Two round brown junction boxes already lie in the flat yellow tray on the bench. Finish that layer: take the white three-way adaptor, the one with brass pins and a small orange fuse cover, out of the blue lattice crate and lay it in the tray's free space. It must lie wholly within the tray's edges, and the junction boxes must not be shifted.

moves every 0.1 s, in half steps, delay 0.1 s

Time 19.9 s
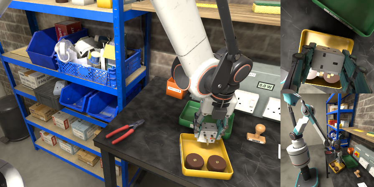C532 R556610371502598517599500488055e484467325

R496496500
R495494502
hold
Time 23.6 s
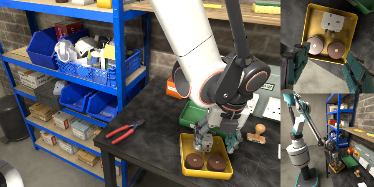C532 R554605353502599517599500488078e481461315

R498496499
hold
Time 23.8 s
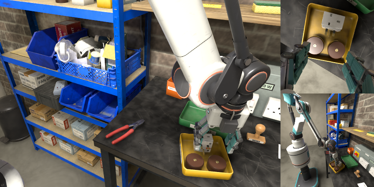C532 R554605353502599517599500487078e481461315

hold
hold
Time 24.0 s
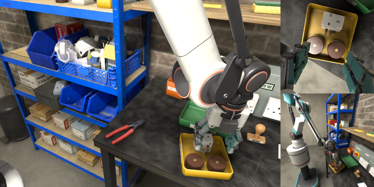C532 R554605353502599517599500488078e481461315

hold
hold
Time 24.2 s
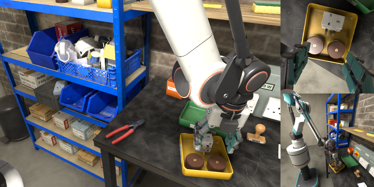C532 R554605353502599517599500488078e481461315

hold
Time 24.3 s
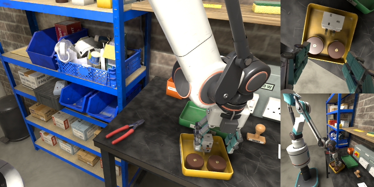C532 R554605353502599517599500488078e481461315

hold
hold
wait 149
done
